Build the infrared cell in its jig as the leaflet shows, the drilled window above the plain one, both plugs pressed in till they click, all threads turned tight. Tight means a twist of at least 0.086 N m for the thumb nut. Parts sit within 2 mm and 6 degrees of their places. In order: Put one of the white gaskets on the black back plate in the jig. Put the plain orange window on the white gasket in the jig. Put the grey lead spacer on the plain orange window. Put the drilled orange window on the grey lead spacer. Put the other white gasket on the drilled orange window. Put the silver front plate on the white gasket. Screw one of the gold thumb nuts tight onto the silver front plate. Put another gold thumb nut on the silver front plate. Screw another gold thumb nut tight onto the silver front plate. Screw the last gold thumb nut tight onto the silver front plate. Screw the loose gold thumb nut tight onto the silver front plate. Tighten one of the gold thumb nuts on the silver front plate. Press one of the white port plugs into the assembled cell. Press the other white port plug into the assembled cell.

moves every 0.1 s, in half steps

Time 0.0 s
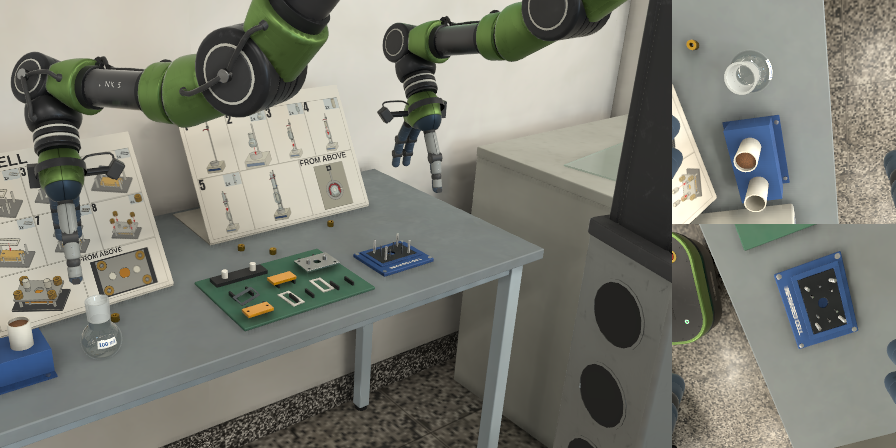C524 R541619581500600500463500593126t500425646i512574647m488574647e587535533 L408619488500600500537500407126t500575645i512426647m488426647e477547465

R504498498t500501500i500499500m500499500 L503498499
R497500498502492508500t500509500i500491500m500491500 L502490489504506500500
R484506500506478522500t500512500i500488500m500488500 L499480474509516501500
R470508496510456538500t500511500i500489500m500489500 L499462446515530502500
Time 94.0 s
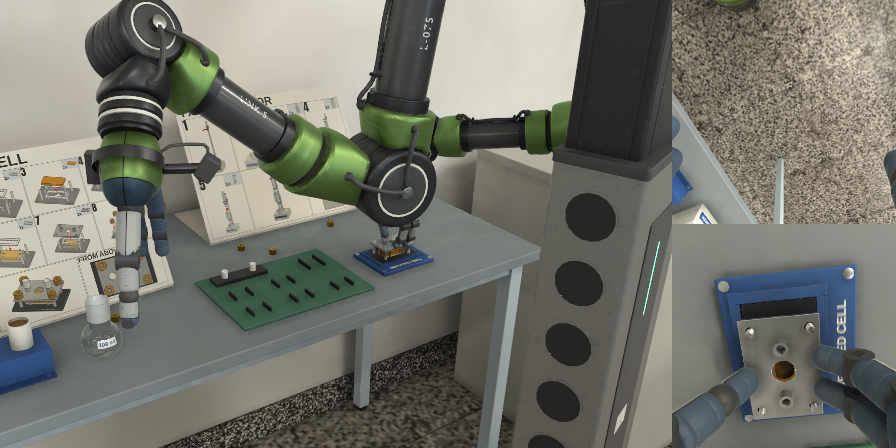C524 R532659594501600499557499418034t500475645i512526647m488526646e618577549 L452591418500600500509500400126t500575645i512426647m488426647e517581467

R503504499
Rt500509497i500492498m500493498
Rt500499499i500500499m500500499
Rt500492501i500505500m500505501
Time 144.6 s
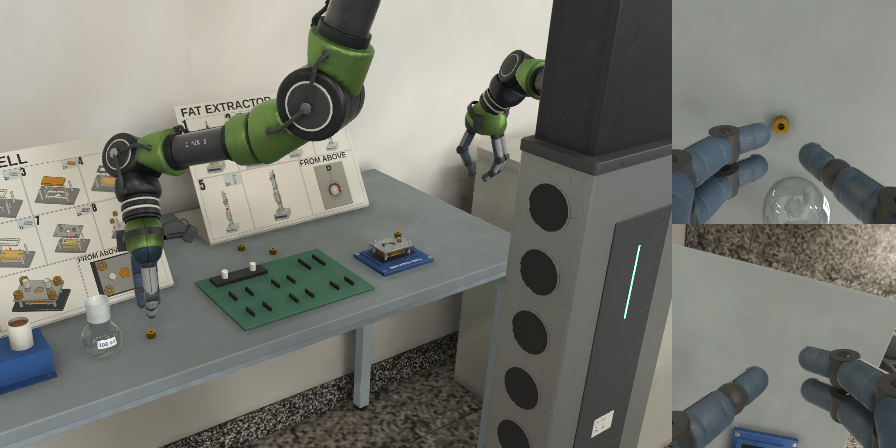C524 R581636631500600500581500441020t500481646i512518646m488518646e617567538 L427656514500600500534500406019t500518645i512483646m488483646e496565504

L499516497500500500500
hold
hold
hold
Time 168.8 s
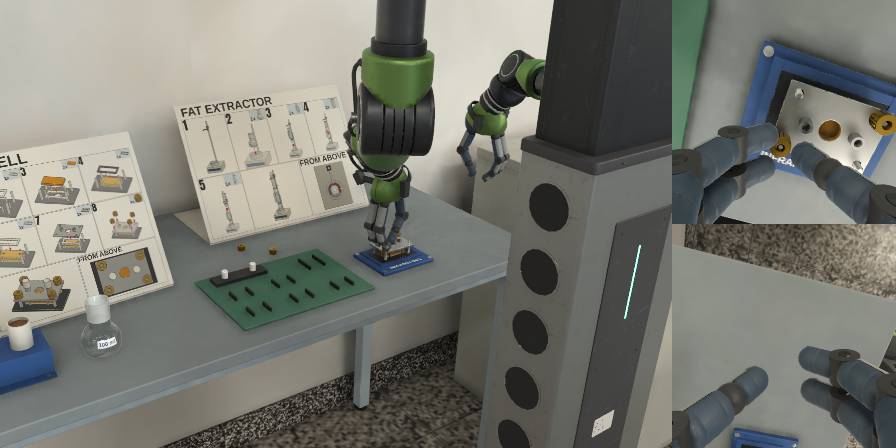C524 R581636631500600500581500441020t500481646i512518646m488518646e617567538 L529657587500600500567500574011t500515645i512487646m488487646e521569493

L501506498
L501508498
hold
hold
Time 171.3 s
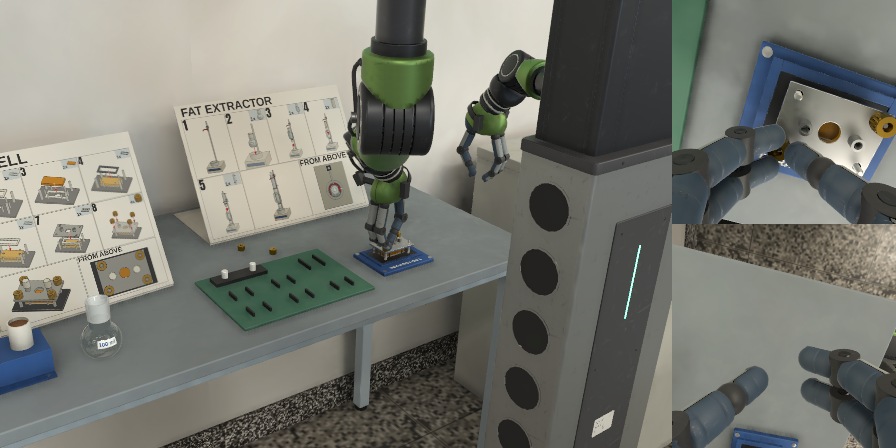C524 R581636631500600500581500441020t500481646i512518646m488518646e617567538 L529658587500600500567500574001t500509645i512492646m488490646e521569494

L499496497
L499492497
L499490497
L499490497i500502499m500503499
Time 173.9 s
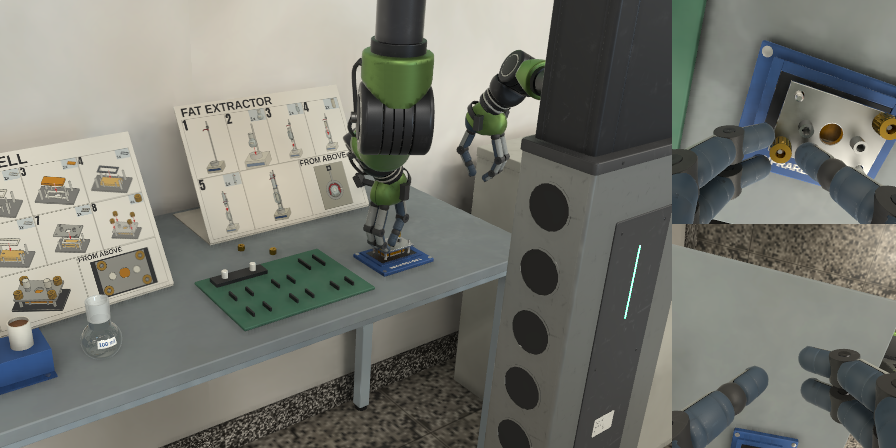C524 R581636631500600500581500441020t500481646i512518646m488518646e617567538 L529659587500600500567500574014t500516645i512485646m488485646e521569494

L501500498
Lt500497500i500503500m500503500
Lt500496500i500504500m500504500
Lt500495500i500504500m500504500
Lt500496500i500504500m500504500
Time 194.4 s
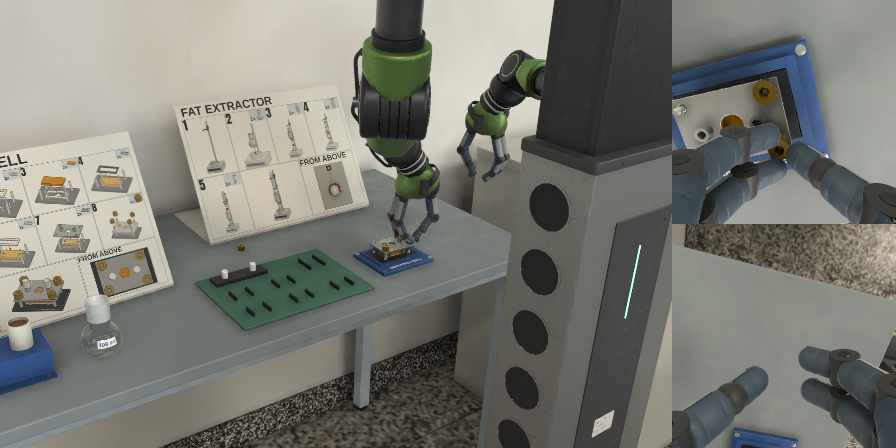C524 R581636631500600500581500441020t500481646i512518646m488518646e617567538 L542658594497600503599502516000t500510645i512489646m488495645e522568509

L498500496498646499500i500510497m500502499
L498500496498646499500
L497498498498646499500
L497498498497644501500
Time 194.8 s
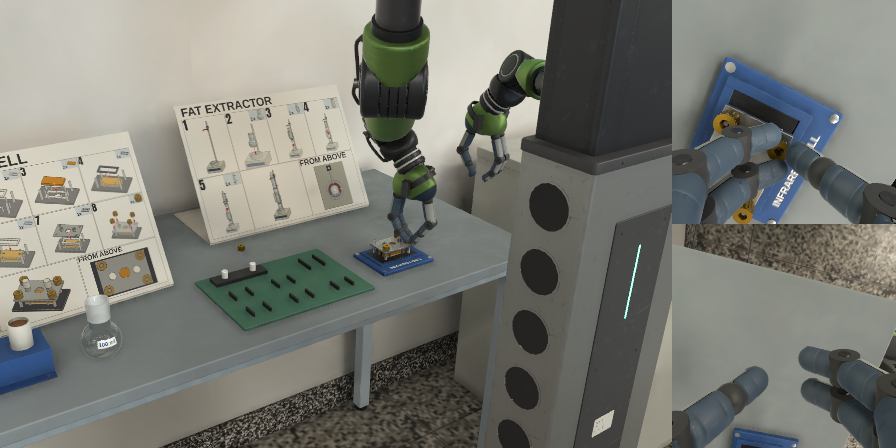C524 R581636631500600500581500441020t500481646i512518646m488518646e617567538 L542658594501600505583502444000t500510645i512489647m488496645e523565523

L495498497497644501500
L497500498499644502500
L496500500499644502500
L497500501499646502500
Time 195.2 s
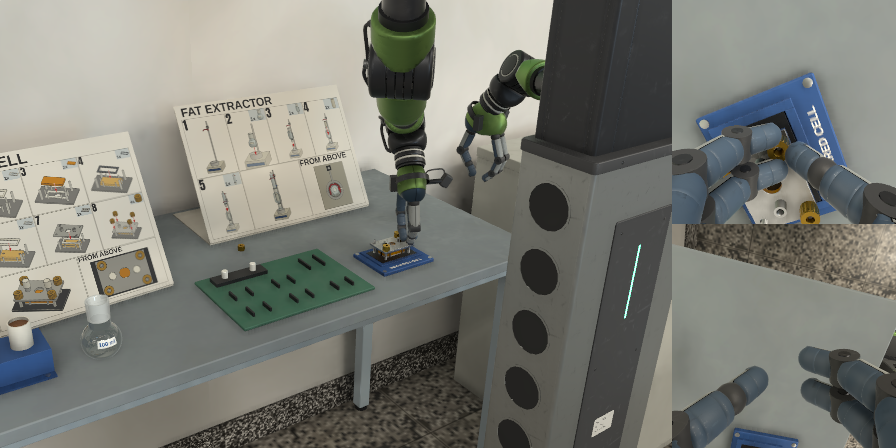C524 R581636631500600500581500441020t500481646i512518646m488518646e617567538 L541658594505600502502502400000t500510645i512489647m488496644e526560535

L497498501498646503500
L497498501500646504500
L499500502501646503500
L499500502501646503500
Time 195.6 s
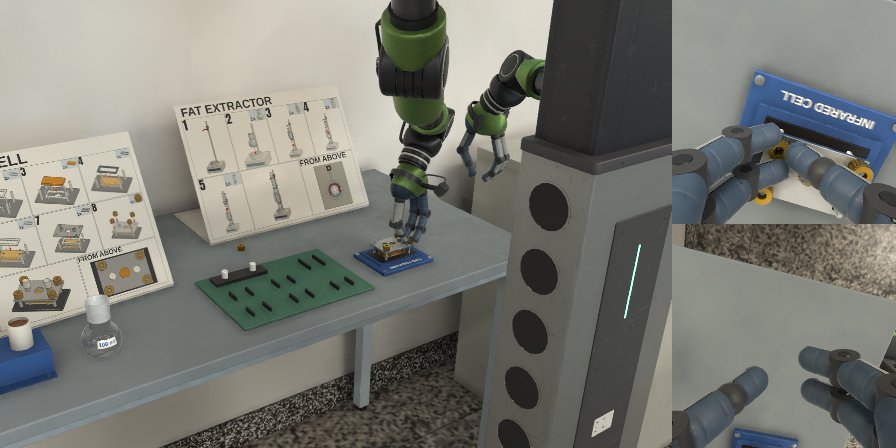C524 R581636631500600500581500441020t500481646i512518646m488518646e617567538 L540658594505600498426502433000t500510645i512490647m488497644e531560535

L501500503501646503500
L501500503503646502500
L501500503503646502500
L502500501503646502500
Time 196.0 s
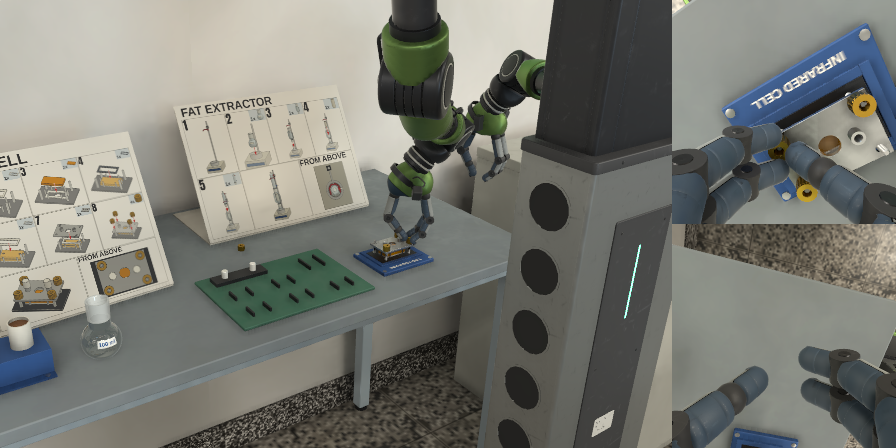C524 R581636631500600500581500441020t500481646i512518646m488518646e617567538 L540658595503600496400503501000t500510645i512490647m488497644e531564524

L503500502503646502500
L504502500502646501500
L504502500503646499500t500494498i500510496m500499501
L503500499503638499500
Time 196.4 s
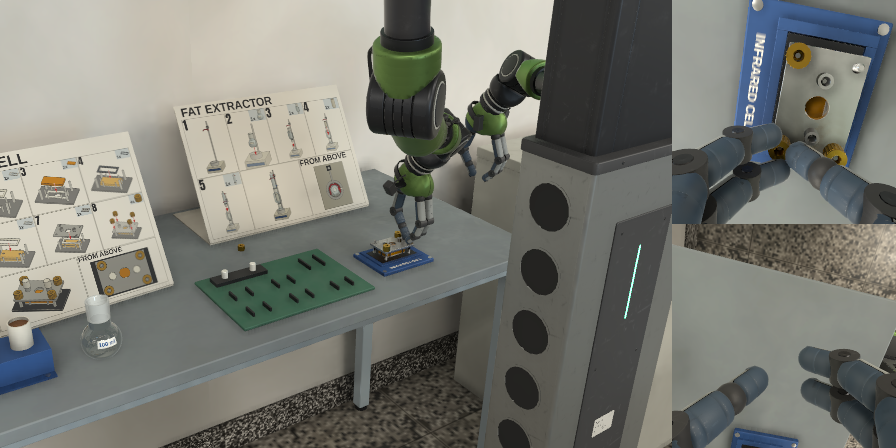C524 R581636631500600500581500441020t500481646i512518646m488518646e617567538 L541658596498600495444504583000t500510645i512490647m488497644e527568510

L504500498505622499500
L502500497505608499500
L501500498505578499500
L501500498504546500500
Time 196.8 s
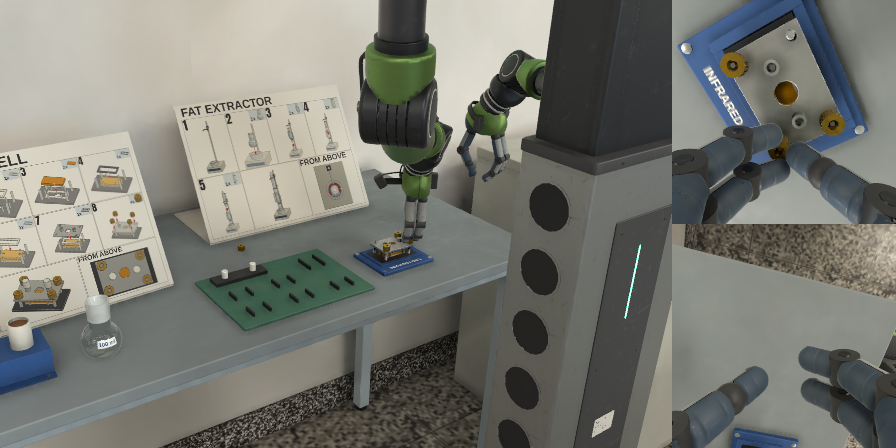C524 R581636631500600500581500441020t500481646i512518646m488518646e617567538 L542658595497600497496503600000t500510645i512490647m488497644e523569502

hold
hold
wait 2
L498500499t500496498i500507497m500499500
L498496499t500499500i500502500m500499500
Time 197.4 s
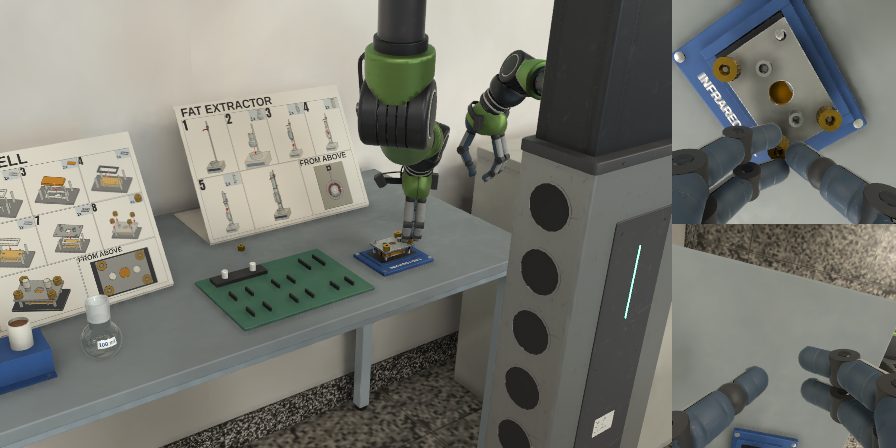C524 R581636631500600500581500441020t500481646i512518646m488518646e617567538 L542658595496600499504501600000t500510645i512490647m488497644e523569501

L498490499502500497500t500501500i500499500
L497484498502494492500t500503500i500498500m500497500
L497486498502468492500t500504500i500497499m500496500
L498490496502438497500t500503500m500495501
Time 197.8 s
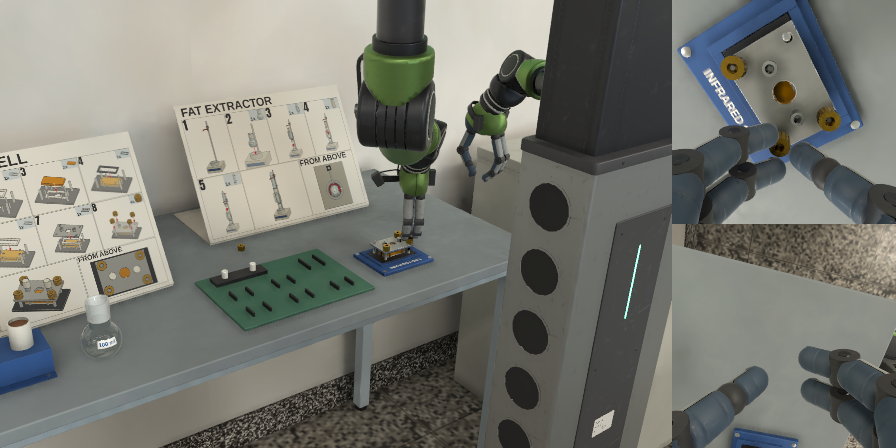C524 R581636631500600500581500441020t500481646i512518646m488518646e617567538 L541656595500600499499501600004t500512645i512488647m488495644e522569500

L498496499502414501500m500494501
L498498499502390501500t500501500m500494501
L498498499502372501500m500495501
L498498499502360501500t500501500m500497501
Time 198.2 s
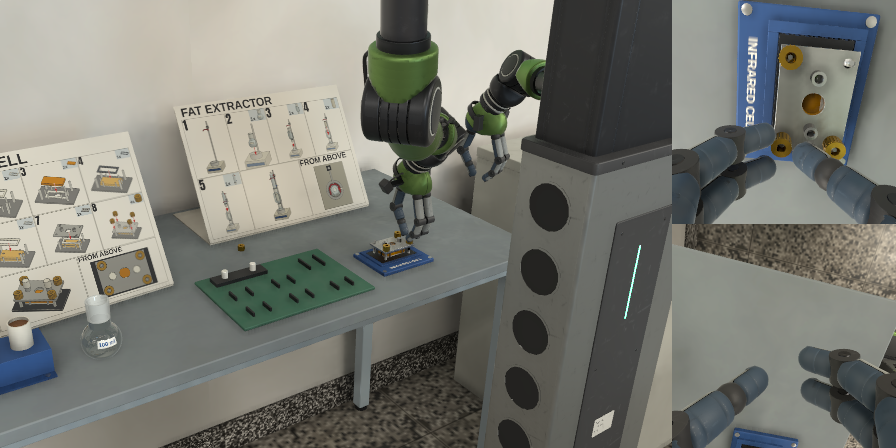C524 R581636631500600500581500441020t500481646i512518646m488518646e617567538 L541656595501600499435501576011t500514645i512486647m488488646e524569505

L498498499501356503500m500498501
L498498496499356502500
L500496496499356502500
L501496494497356501500
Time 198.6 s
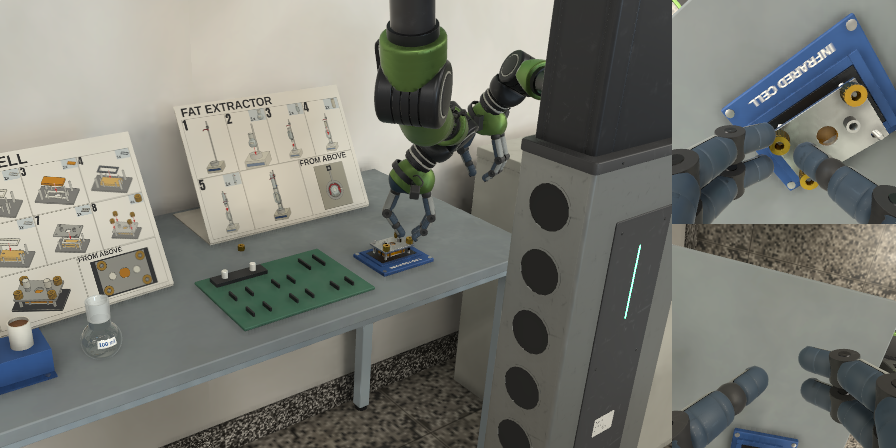C524 R581636631500600500581500441020t500481646i512518646m488518646e617567538 L540656595501600501400501500012t500515645i512486647m488487646e530566518

L501498494497356501500
L501498494497356501500
L501498494498354499500
L503498495498354499500
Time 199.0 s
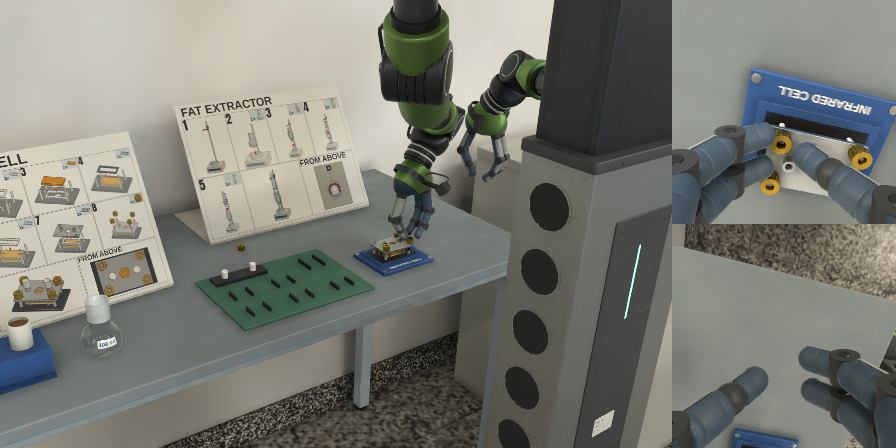C524 R581636631500600500581500441020t500481646i512518646m488518646e617567538 L541656594499600501434501424012t500515645i512486647m488486646e532561532

L504498493497354498500
L505498496497356498500
L505498496499356497500
L504498498499356497500
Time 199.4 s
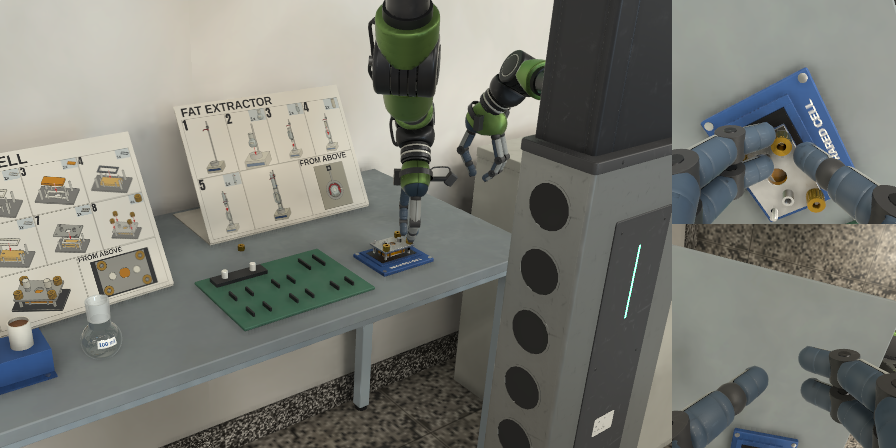C524 R581636631500600500581500441020t500481646i512518646m488518646e617567538 L541656594499600500503501400012t500515645i512486647m488486646e528559536

L504498498499356497500
L503498499501354498500
L504498500502354497500
L504498500502354497500
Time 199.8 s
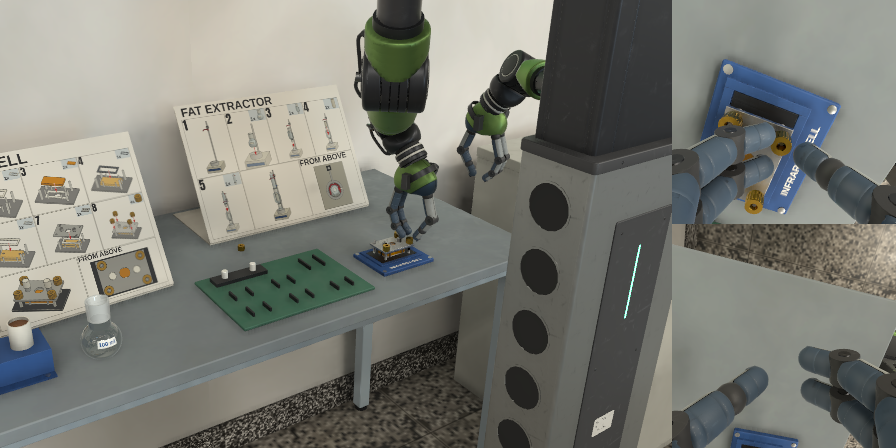C524 R581636631500600500581500441020t500481646i512518646m488518646e617567538 L542656594499600500584501446012t500515645i512486647m488486646e523563527

L503498502502356497500
L501498503503354499500
L501498503503356499500
L499498502503356499500
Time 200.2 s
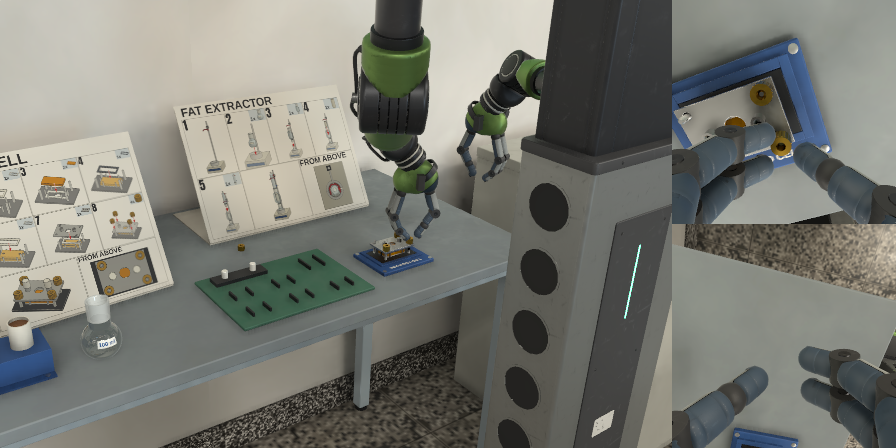C524 R581636631500600500581500441020t500481646i512518646m488518646e617567538 L542656595499600498598502518012t500515645i512486647m488486646e522568513

L499498502504360500500
L499498502505374499500
L501498503506390501500
L499498502504404500500
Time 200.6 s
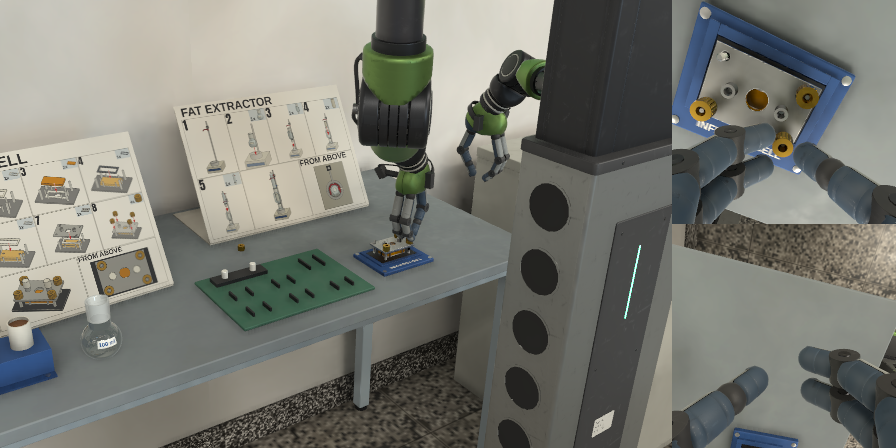C524 R581636631500600500581500441020t500481646i512518646m488518646e617567538 L541656595499600498553502585012t500515645i512486647m488486646e522569502

L502502501504430500500
L503510499t500498500i500502500m500502500
L502510501t500496500i500505500m500504500
Lt500496500m500505500
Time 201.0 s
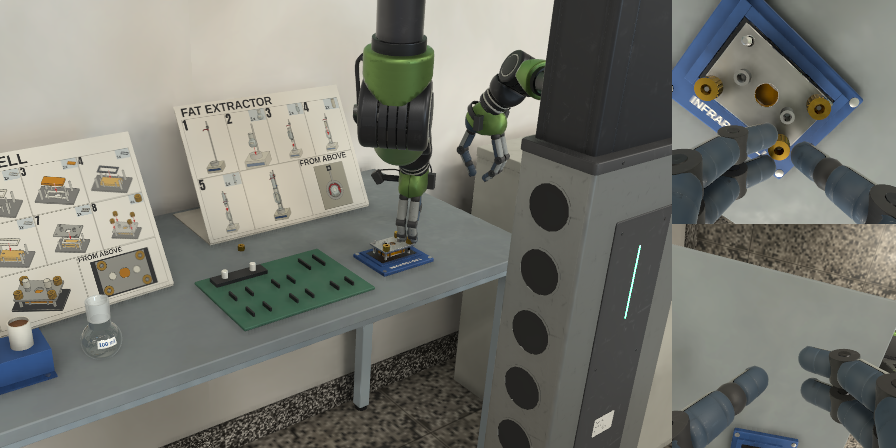C524 R581636631500600500581500441020t500481646i512518646m488518646e617567538 L541657595500600500531500595007t500512645i512488647m488489646e522569500

L501502498t500496500i500505500m500505500
Lt500496500i500501500m500499500
Lt500499500i500501500m500501500
Lt500497498i500504498m500504498
Lt500495497i500506497m500506497
Lm500506498
Li500505498
L501500498t500496499i500503499m500504499
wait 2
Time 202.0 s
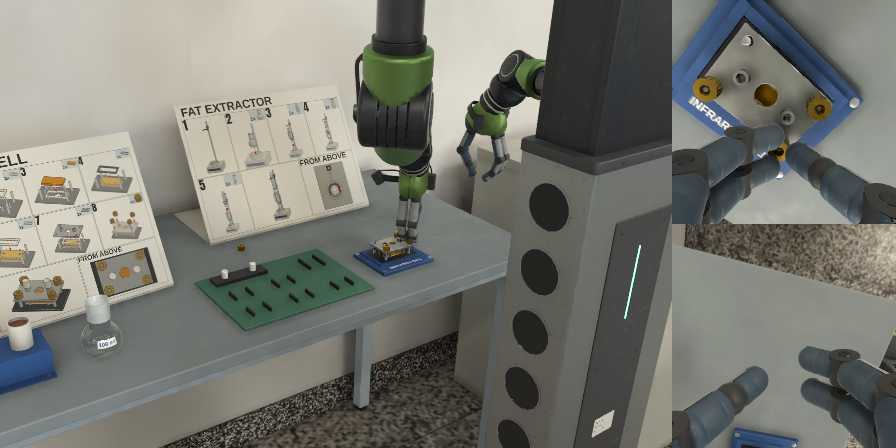C524 R581636631500600500581500441020t500481646i512518646m488518646e617567538 L541658595500600500531500595002t500510645i512491646m488491646e522569500

L502500497500528500500
L502500497500558500500
L502500497500582500500
L502502497500602500500i500503499
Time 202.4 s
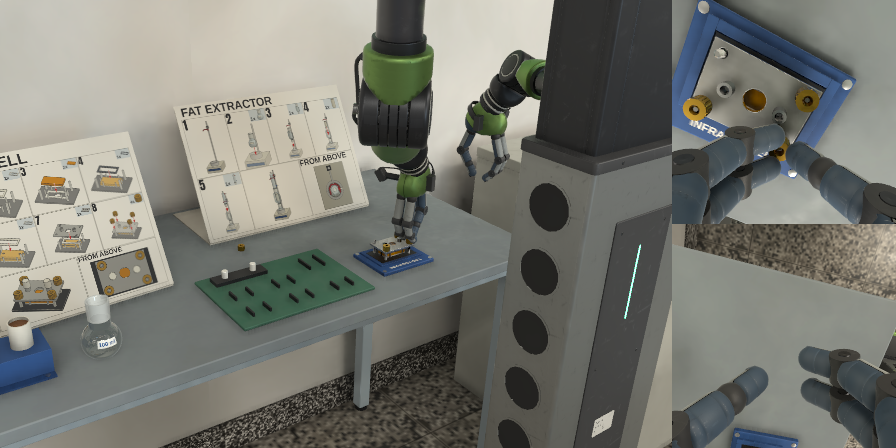C524 R581636631500600500581500441020t500481646i512518646m488518646e617567538 L542658595499600499561501580001t500510645i512492646m488491646e522569502

L502502497501620498500
L503500495501634498500
L501500494499640497500
L500500496499644497500
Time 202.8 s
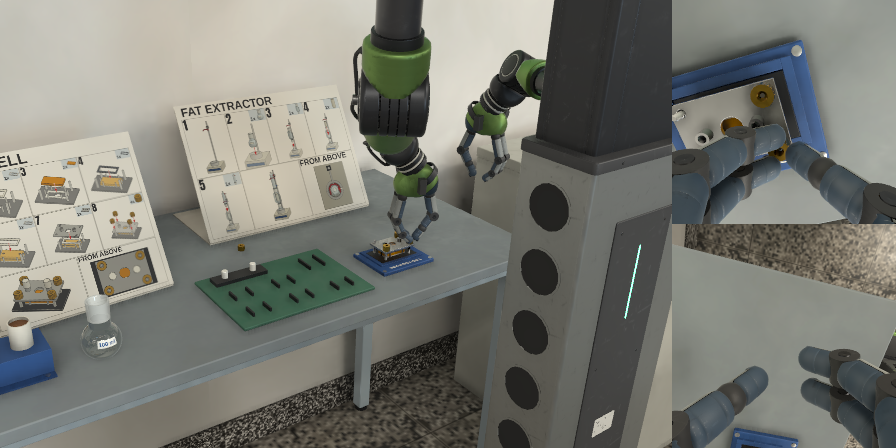C524 R581636631500600500581500441020t500481646i512518646m488518646e617567538 L542658595499600500599501514001t500510645i512492646m488491646e522568511

L499500495498644499500
L499500495498644499500
L499500495497644501500
L496500495497646501500
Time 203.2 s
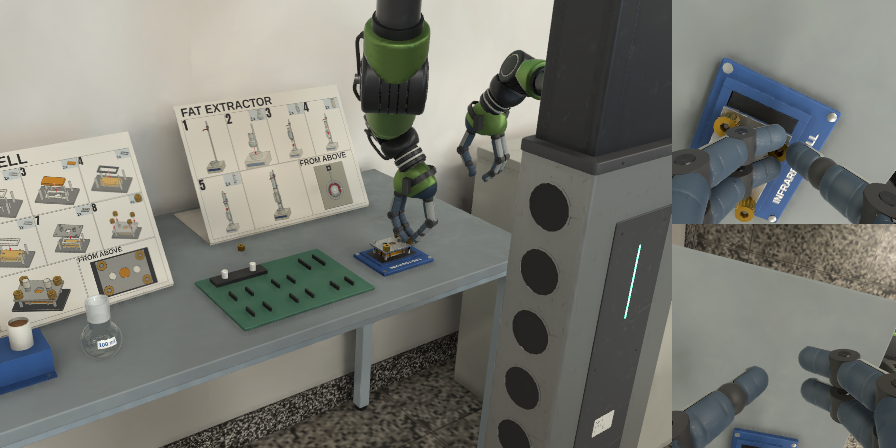C524 R581636631500600500581500441020t500481646i512518646m488518646e617567538 L542658594500600501582500443001t500510645i512493646m488491646e523564526

L496500495499646502500
L495500497499646502500
L495500497499644502500
L496500500498644503500
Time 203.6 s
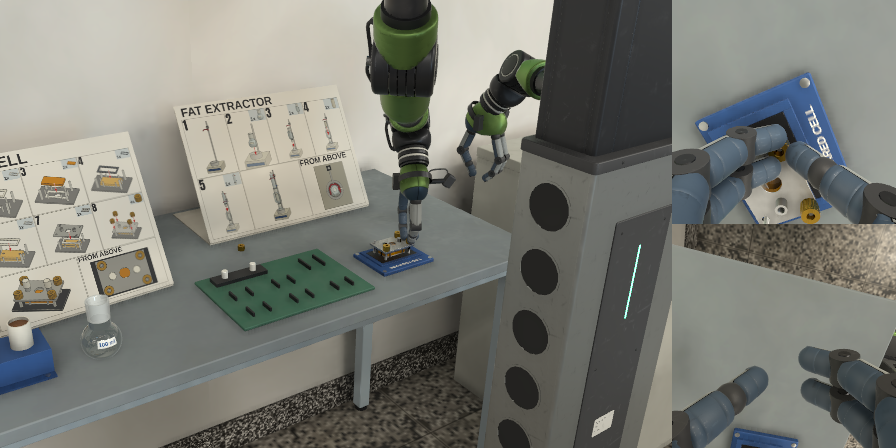C524 R581636631500600500581500441020t500481646i512518646m488518646e617567538 L541658594501600501500501400001t500510645i512493645m488491646e527559536

L496500500500644504500
L496500500501646503500
L495500501501646503500
L496500502501646503500
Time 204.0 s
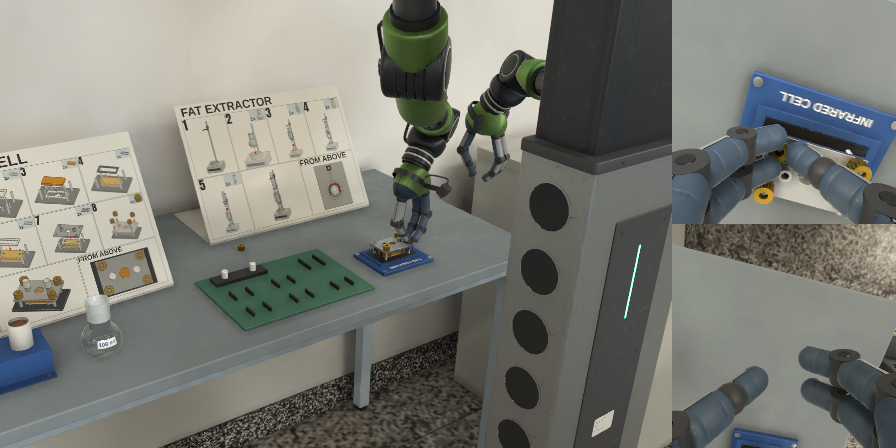C524 R581636631500600500581500441020t500481646i512518646m488518646e617567538 L541658594502600499425501434001t500510645i512493645m488491646e532560534

L498500503502646504500
L498500503503646502500
L498500503503646502500
L501500503503646502500
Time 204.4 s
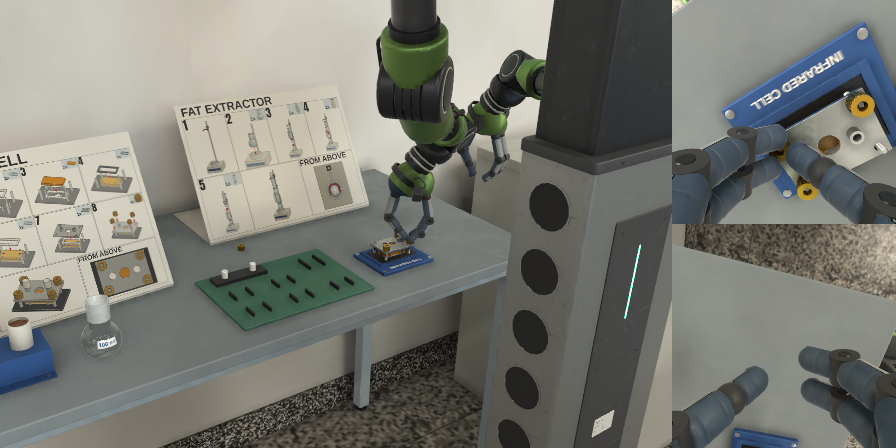C524 R581636631500600500581500441020t500481646i512518646m488518646e617567538 L540658595501600499401502514000t500510645i512493645m488492646e531565521

L501500503503646502500
L502500501504646500500
L502500501504646500500
L502500501504634500500
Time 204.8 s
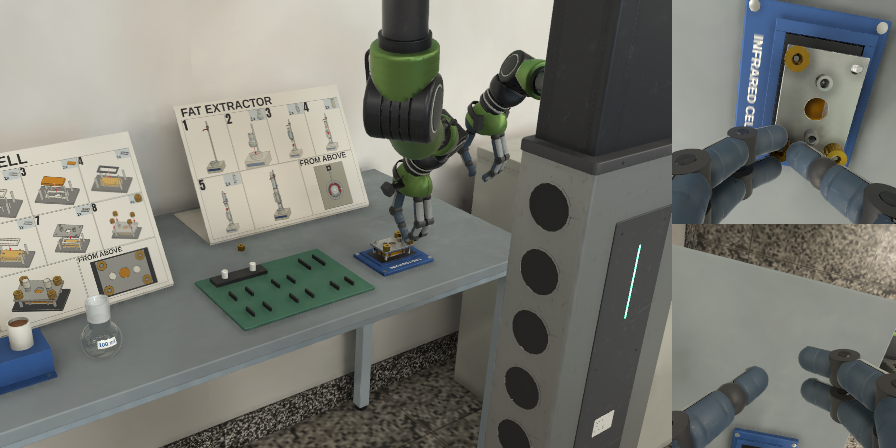C524 R581636631500600500581500441020t500481646i512518646m488518646e617567538 L541658595501600498437502578000t500510645i512493645m488492646e525568507

L503500499504618500500
L503500499504604500500
L503500499505578499500
hold
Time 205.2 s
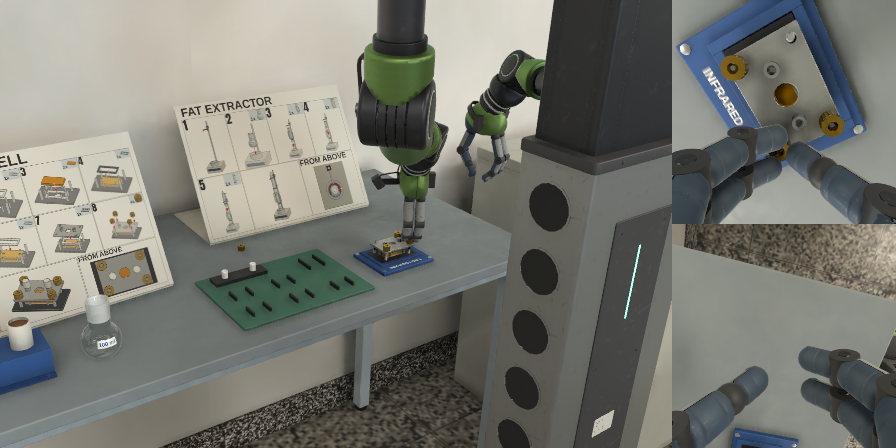C524 R581636631500600500581500441020t500481646i512518646m488518646e617567538 L541658595499600499496501600000t500510645i512493645m488492646e523569501

L500500500503518499500
hold
hold
hold
L501496498
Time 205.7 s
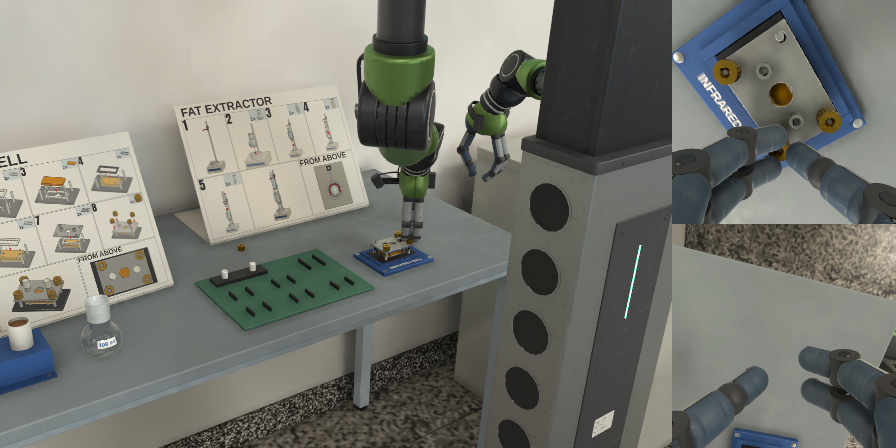C524 R581636631500600500581500441020t500481646i512518646m488518646e617567538 L541658595500600499504501600000t500510645i512493645m488492646e522569500

L501494498t500498499i500499500m500501499
L501490498t500502500i500496501m500497500
L501488498500494500500t500505501i500493502m500495501
L499488497500468500500i500494501
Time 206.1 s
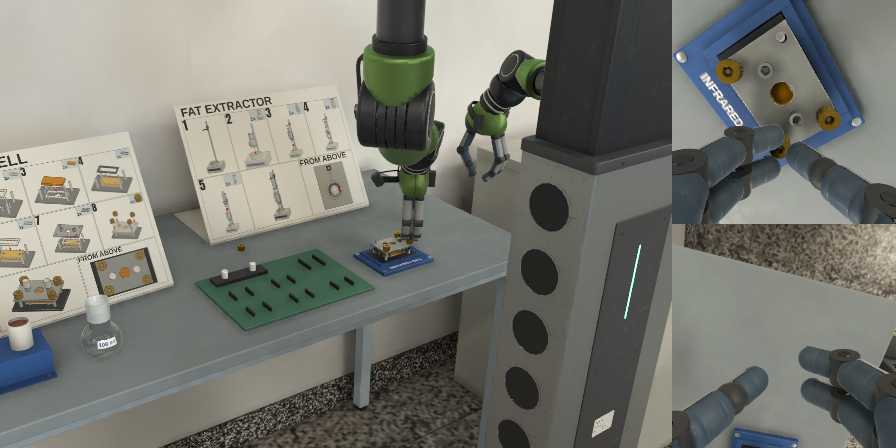C524 R581636631500600500581500441020t500481646i512518646m488518646e617567538 L541657595500600499503501600004t500511645i512490646m488490646e522569500

L498492499500438500500
L497496501502412501500m500498500
L497498501502390501500
L498498499502372501500
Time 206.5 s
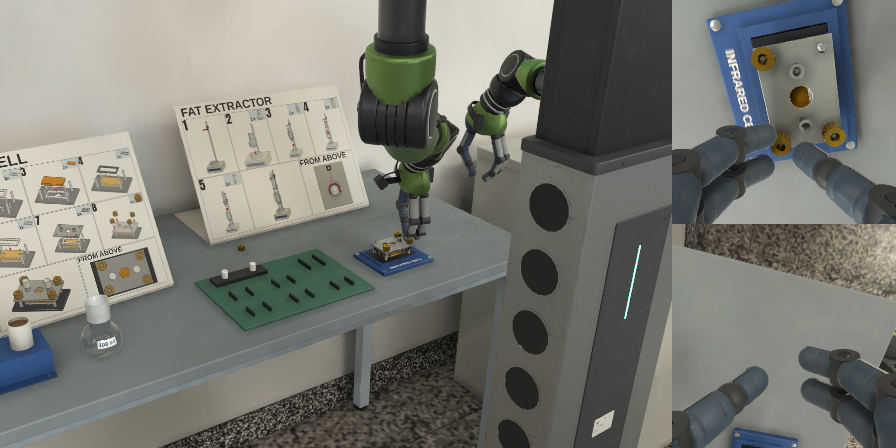C524 R581636631500600500581500441020t500481646i512518646m488518646e617567538 L541656595500600499460501591011t500514646i512487646m488487647e524569503

L498498499502362501500
L499498497501358503500
L498498496501356503500
L500498496499354502500
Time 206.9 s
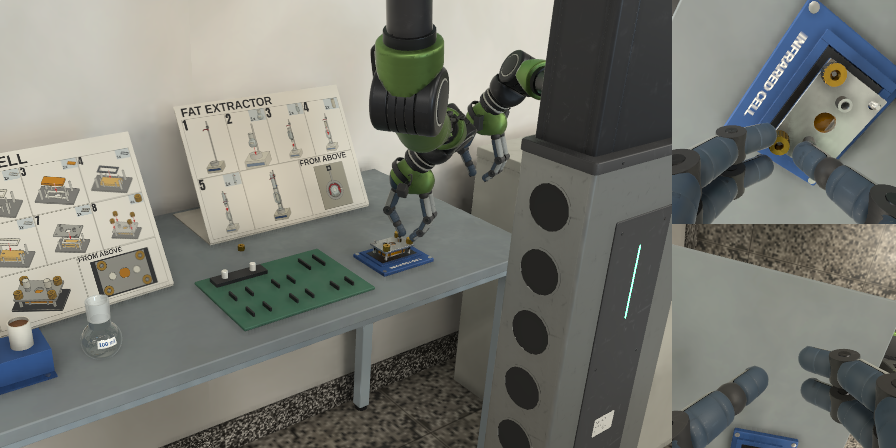C524 R581636631500600500581500441020t500481646i512518646m488518646e617567538 L540656595501600500405501532011t500514646i512486646m488486647e528567514

L500498496499354502500
L501498494497356501500
L501498494497356501500
L501496494498356499500
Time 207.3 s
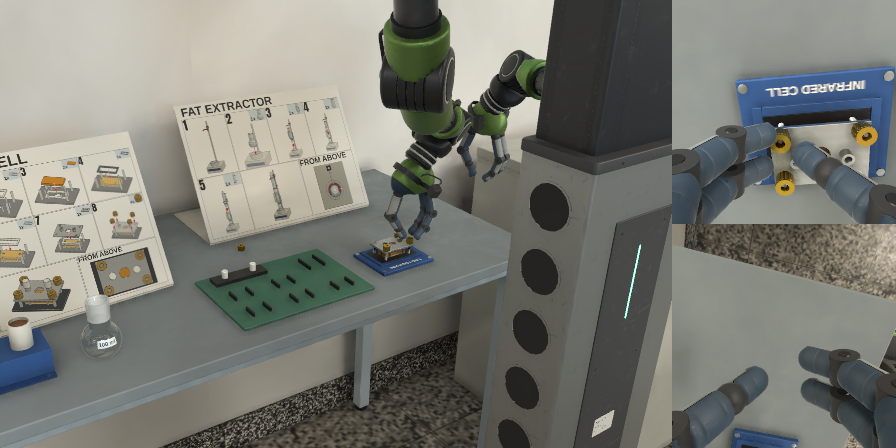C524 R581636631500600500581500441020t500481646i512518646m488518646e617567538 L540656595500600501414500449011t500514646i512486646m488486647e532562529

L503496495498356499500
L504498493498356496500
L503498495498354496500
L503498495498354496500
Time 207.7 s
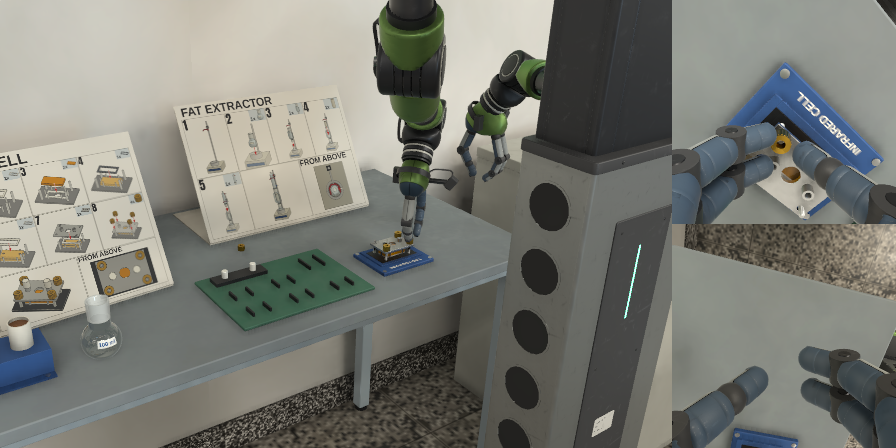C524 R581636631500600500581500441020t500481646i512518646m488518646e617567538 L541656594499600501482501402011t500514646i512486646m488486647e529559536

L504498498499354497500
L504498498499356497500
L503500499501356498500
L503498502501356498500
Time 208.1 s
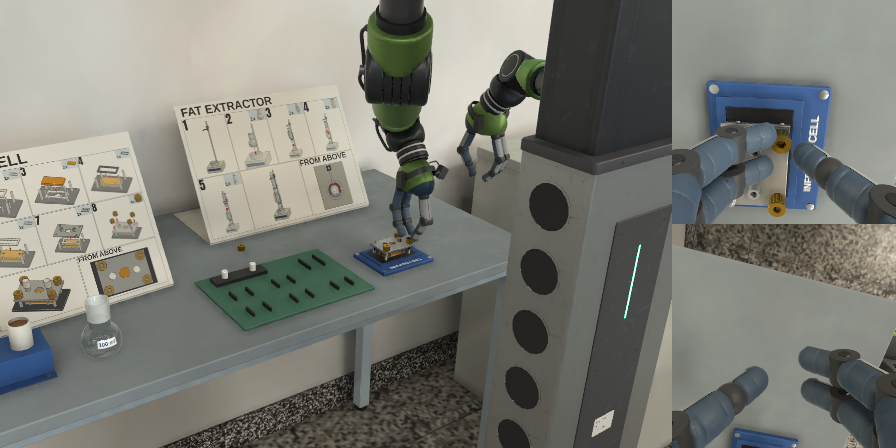C524 R581636631500600500581500441020t500481646i512518646m488518646e617567538 L541656594499600500562501422011t500514646i512486646m488486647e524562530

L503498502501354498500
L503498502502354497500
L502500501504354498500
L500500500503356499500
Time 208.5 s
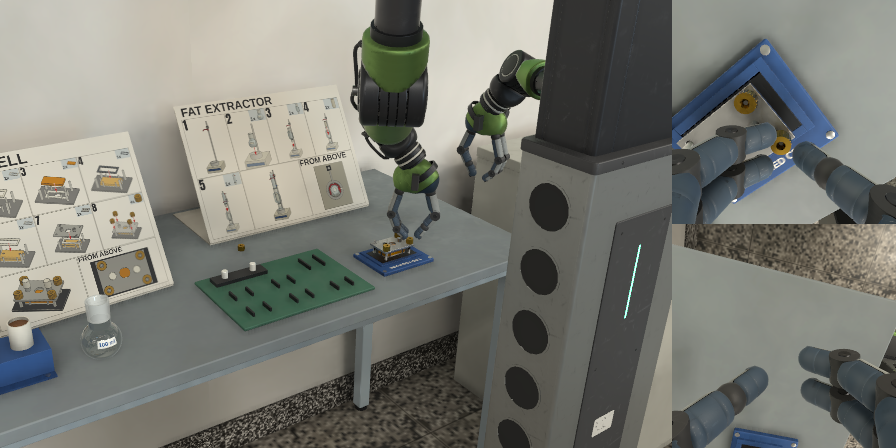C524 R581636631500600500581500441020t500481646i512518646m488518646e617567538 L542656595499600499599501486011t500514646i512486646m488486647e522567516

L499498502503358499500
L499498502504360500500
L499498502504374500500
L499498502504388500500
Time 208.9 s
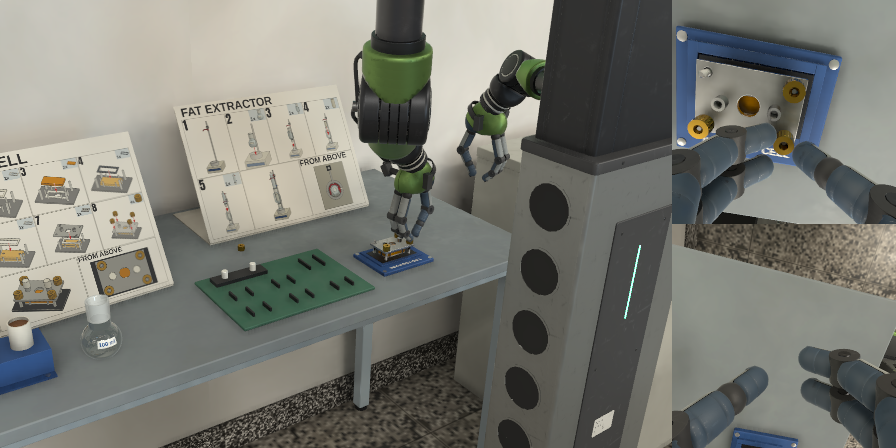C524 R581636631500600500581500441020t500481646i512518646m488518646e617567538 L541656595499600498571502571011t500514646i512486646m488486647e522569503

L499498502504402500500
L501502503504430500500
L502508501t500497500i500502500m500502500
L502510501t500494500i500505500m500505500
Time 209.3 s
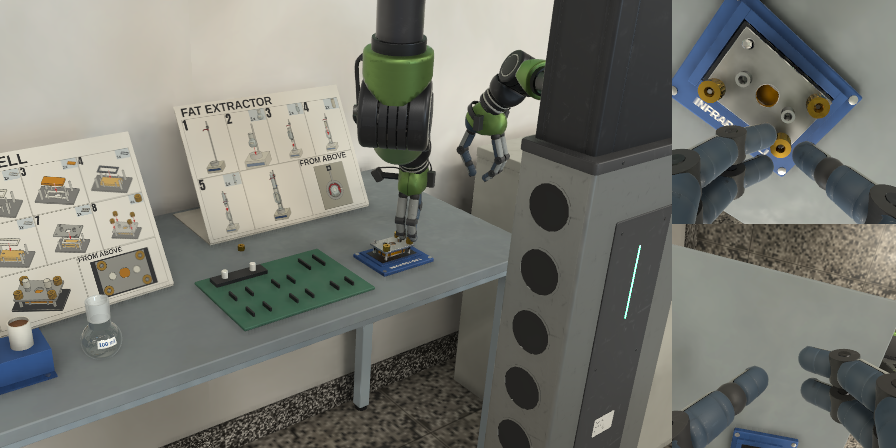C524 R581636631500600500581500441020t500481646i512518646m488518646e617567538 L541657595500600499532501595010t500514646i512487646m488487646e522569500

hold
Lt500494500i500505500m500505500
Lt500499499i500505500m500500499
Lt500500499i500505500m500500499
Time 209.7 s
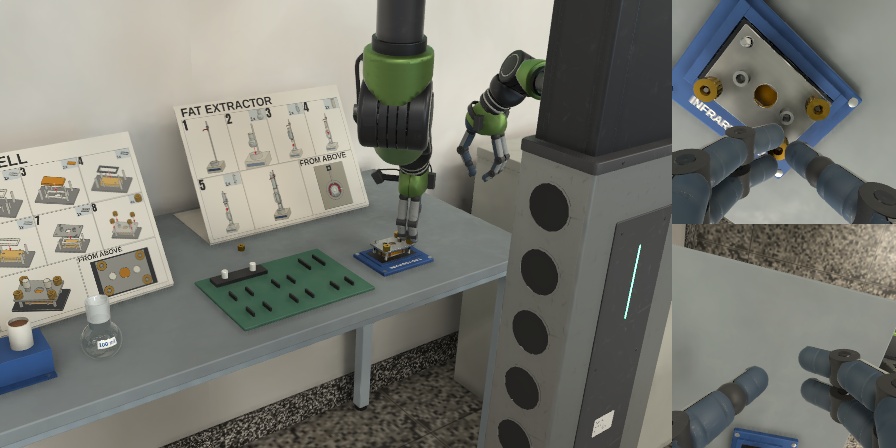C524 R581636631500600500581500441020t500481646i512518646m488518646e617567538 L541657596500600499531501595002t500510646i512492647m488489647e522569500

Lt500495498i500501499m500504499
Lt500492497i500503498m500506498
Li500502498
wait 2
L500502496500528500500
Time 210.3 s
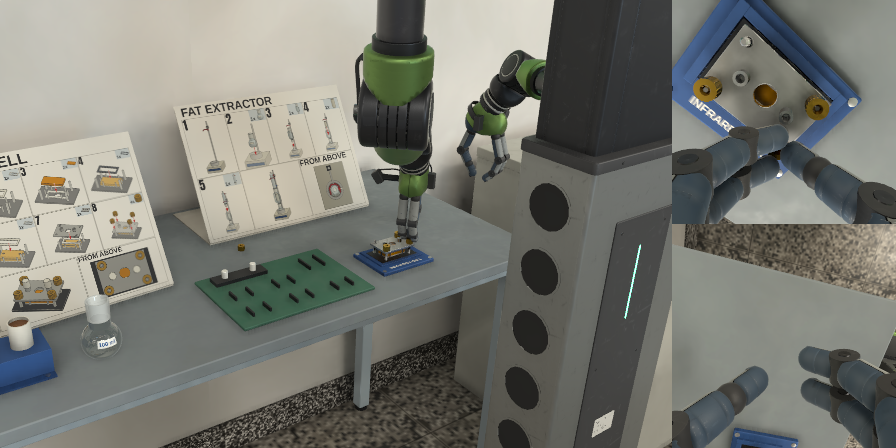C524 R581636631500600500581500441020t500481646i512518646m488518646e617567538 L541657596500600500531500595000t500507645i512494645m488490646e522569500

L501504494500558500500
L503504495500582500500t500495498i500502499m500504499
L500504496500602500500
L501504494501620498500t500494498i500503499m500505499
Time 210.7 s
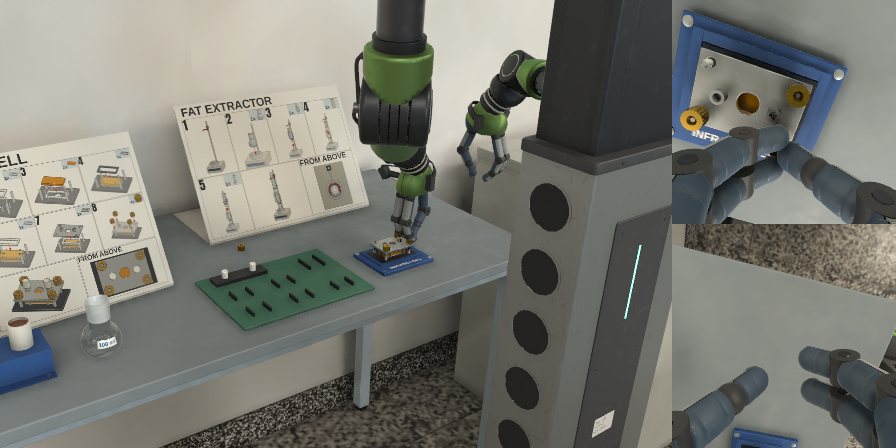C524 R581636631500600500581500441020t500481646i512518646m488518646e617567538 L542657595499600499573501569000t500504644i512494645m488493646e522569503

L501504494499634497500i500503499m500505498
L500504496499642497500
L500504496499644497500i500503499
L499504495499646497500
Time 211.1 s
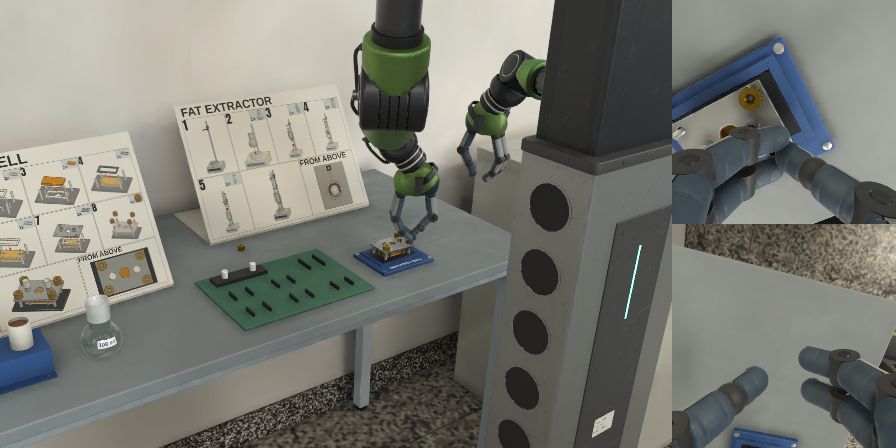C524 R581636631500600500581500441020t500481646i512518646m488518646e617567538 L542657594499600500600501493000t500503643i512495645m488494645e522567515

L499504495498646499500
L498504496498646499500
L498504496498646499500
L495504497498646499500
